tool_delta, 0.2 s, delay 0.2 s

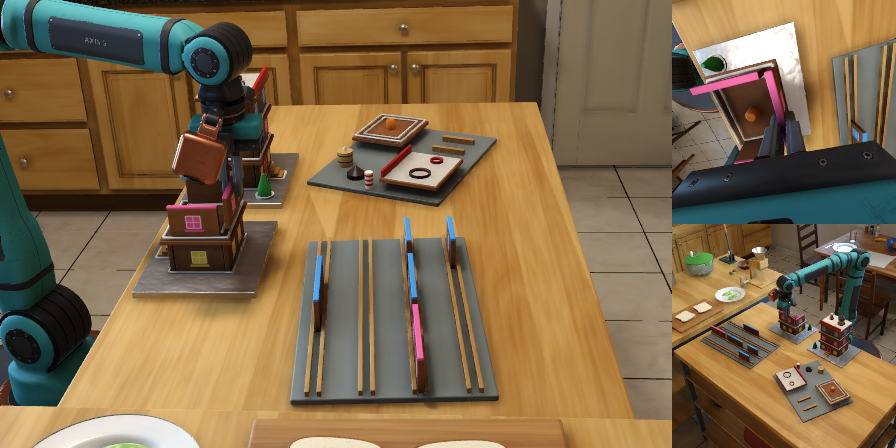R -197 602 1337, 0 100 0, 100 0 -8, 8. Base. Camera 1597, -2 45 89, 100 5 0

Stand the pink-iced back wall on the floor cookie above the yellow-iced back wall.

R501499501500500500501 B500500500
